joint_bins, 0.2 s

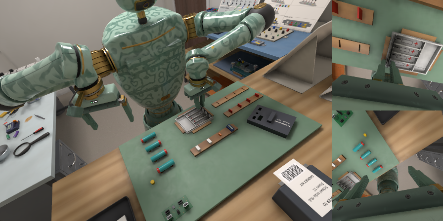R joints 133 65 -94 123 -113 127 -143, 411 -284 199, -1 0 -100, -38 -93 0, 110. L joints 113 25 -102 123 121 -94 125, 395 61 44, 0 0 -100, -1 -100 0, 14. Torso joints 209. Base. Camera 822 -239 533, -69 23 -68, 48 86 -20

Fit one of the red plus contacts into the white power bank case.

128 128 128 128 128 128 128 255 137 131 131 129 140 125 126 32 128 128 128 128
